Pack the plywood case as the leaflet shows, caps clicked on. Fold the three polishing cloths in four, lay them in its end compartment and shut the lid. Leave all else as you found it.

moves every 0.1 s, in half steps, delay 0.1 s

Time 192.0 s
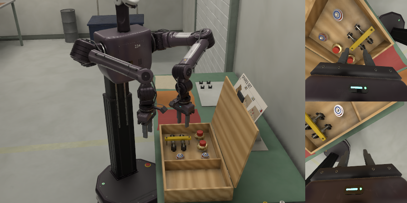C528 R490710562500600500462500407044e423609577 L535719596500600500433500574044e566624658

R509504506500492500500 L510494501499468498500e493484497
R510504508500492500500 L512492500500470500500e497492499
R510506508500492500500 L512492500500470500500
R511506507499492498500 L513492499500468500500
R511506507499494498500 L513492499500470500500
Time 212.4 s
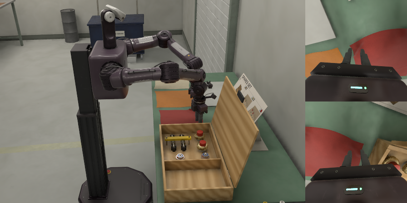C528 R562745643500600500533500406027e515644593 L563745690500600500470500405026e515648740

R506494494500530500500 L505494504500470500500
R504494495500528500500 L505494504500472500500
R504494495500522500500 L505494504500476500500
R504494495500518500500 L502494503500482500500
R502496496500514500500 L502496503500486500500
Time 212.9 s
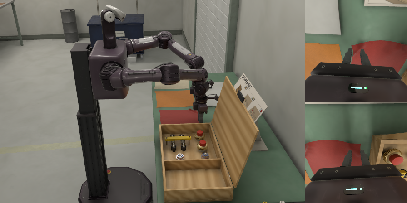C528 R564743641500600500508500400027e516645592 L565743691500600500496500400026e515649740

R501496497500508500500 L501496502500490500500
R500496500500504500500
hold
L498498501
hold
hold
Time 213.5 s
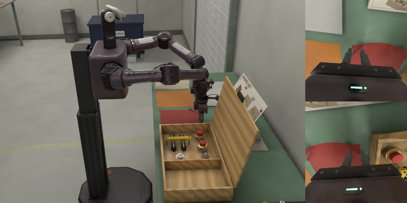C528 R565743641499600500502500400027e516646592 L566743691499600500502500400026e516649740

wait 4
R498502501 L497502499500496500500
R501506502500502500500 L497506499500492500500
R503510501 L500510500500488500500
R504510502500504500500 L500510500500484500500
R505512504 L500512500502480499500
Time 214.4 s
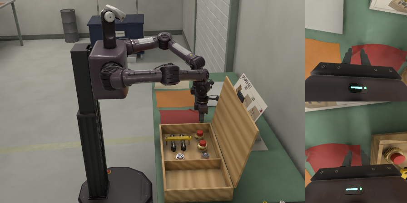C528 R565744641499600500502500400027e516647593 L566744691499600500507500400026e516651740

R505514504499504498500 L502514499501478497500
R506516501501504497500 L501518497499480498500
R506518501502504499500 L500518500500484500500
R503518501 L498518501500490500500
R500518500 L497514499
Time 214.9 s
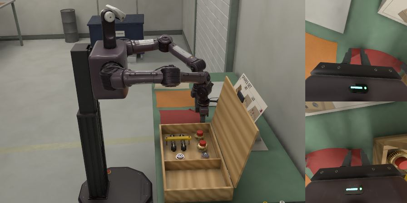C528 R568749642500600500498500400027e517650595 L567749691500600500526500403026e516655739

R498512501e503506512 L497512499
R498508501e502502515 L497508499
Le504498491
L498498501
R497498499
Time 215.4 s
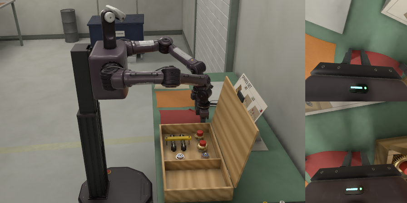C528 R568752642500600500497500400027e517651597 L567752691500600500527500404026e516656738

hold
hold
R497500499 L497502499
R497504499 L497504499
R497506499 L498506501
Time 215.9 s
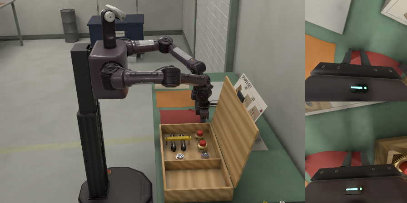C528 R568753642500600500497500400027e517651597 L567753691500600500527500404026e516656738

R497506499 L498504501
R497506499 L497504499
R497506499 L497506499
hold
R497508499
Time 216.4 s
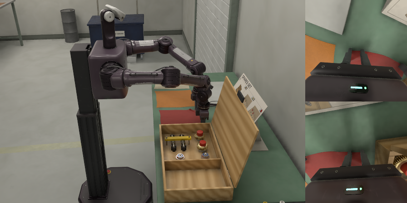C528 R568754642500600500497500400026e517652597 L567754691500600500527500404026e516657738

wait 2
R497506499500500500497 L497504499500500500497
R497506502
L498506497
R498506504500500500508 L498504497500500500496
R496506505498500501497 L497504495500500500508
L498504497500500500497
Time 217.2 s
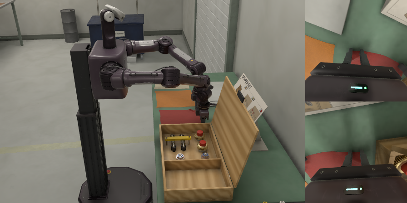C528 R568754643500600500497500400024e517652598 L567754691500600500528500404022e517657737

R495506503500500500500 L498504497
R495506503500500500497 L498506497
L498504494500502500497
R498506504500500500497
L499506498500500500497
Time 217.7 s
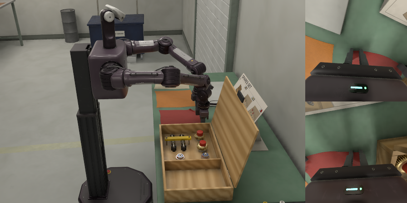C528 R568754643500600500497500400019e518652598 L568754690500600500527500404018e517657736

R497506502500500500497
L497504499502500499497
R496506500500500500497
L497504499500500500497
R494506499500500500497
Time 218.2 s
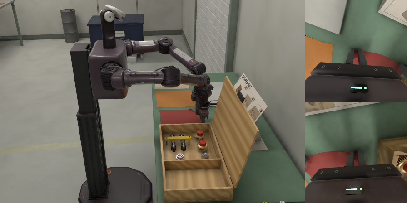C528 R568754644500600500497500400011e518652599 L568754689500600500527500404013e517657736

L497504502500500500497
R496506498498500501497
L498504501501500502497
hold
hold
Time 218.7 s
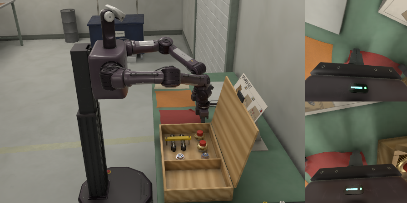C528 R568754644500600500497500400000e518652599 L568754689500600500527500404000e517657736

hold
R497502499500500500536 L497500502500500500536
R497498499 L497496502
R497492499 L497490499
R494484499 L497484499
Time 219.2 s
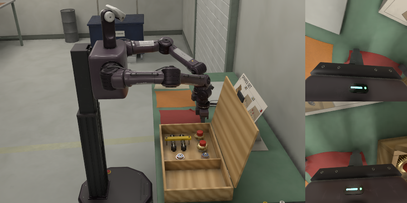C528 R568753644500600500497500400000e518652599 L568753689499600500527500404000e517657736

R493480500 L493478500
R491480501 L491478501499502498500
R489482502 L490484499499504498500
R489488502 L489488498500506500500
R489492502 L489492498500506500500
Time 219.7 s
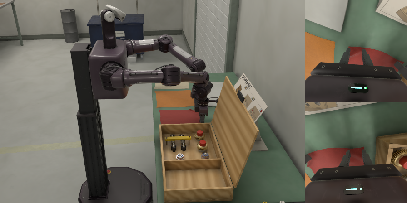C528 R567749644500600500497500400036e517650597 L566749689500600500525500403036e516654738

R491494501 L490494499500504500500
hold
hold
hold
R497504499 L497506499
R497510499 L499512498
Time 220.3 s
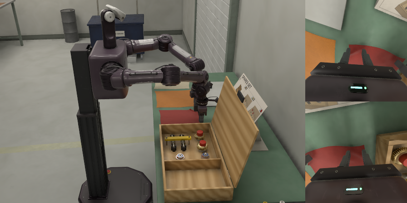C528 R566748645500600500497500400036e517649596 L565748689500600500523500403036e516653739

R499516498 L499516498
R498518497 L499516498
R499514498 L499514498
R499508498 L497510499
R497504499 L498504501
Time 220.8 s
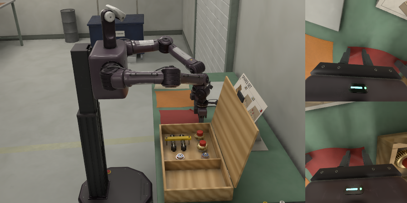C528 R566752644500600500497500400036e517651597 L566752688500600500523500403036e516656738

L498500501
hold
hold
R497500499 L497500499
R497504499 L497502499
R497506499 L497504499
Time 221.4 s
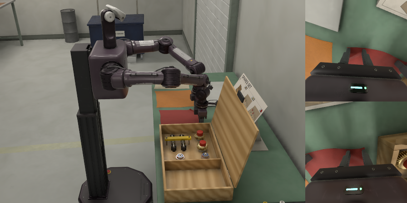C528 R566753644500600500497500400036e517652597 L566753688500600500523500403036e516656737

R497506499 L498504501
R497508499 L497504502
R497508499500498500500
L498506501
R497506499
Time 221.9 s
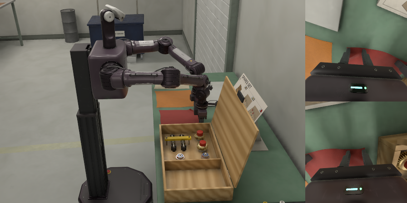C528 R566754644500600500498500400036e517653597 L566754688500600500523500403036e517657737

R497506499500500500500
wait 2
R497506499500500500497 L498506501500500500497
R497506502 L499506498
hold
R498506504500500500508 L498506497500500500508
R498506504500500500508 L498504497500500500497
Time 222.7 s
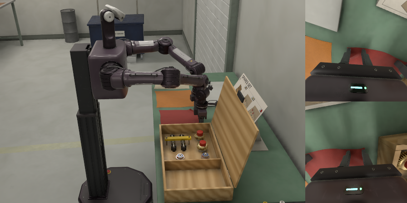C528 R566754644501600500497500400033e517653597 L566754688500600500523500403033e517657737

R498506504500500500497 L498506497
hold
R495506503 L498506497
R496506505 L498506497501500502497
R498506504501500502497 L498506497
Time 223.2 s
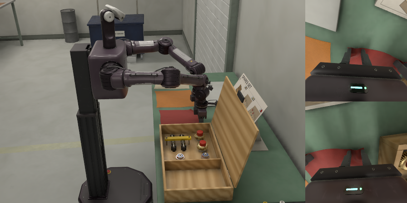C528 R566754645501600500497500400030e517653597 L566754687500600500522500403028e517657736

L499506498500500500497
R497506502500500500497 L498506497
R496506505 L498506497500500500497
R496506505500498500497
L497506499500500500497
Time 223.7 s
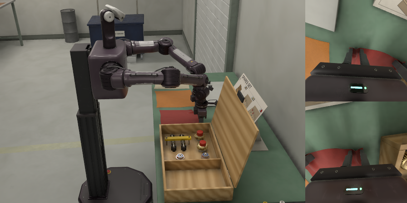C528 R566754646501600500497500400022e518653598 L566754686500600500522500403021e517657735

R497508502500500500497
L497506499500500500497
R496508500501500502497
L497508499501500502497
R497508499498500501497
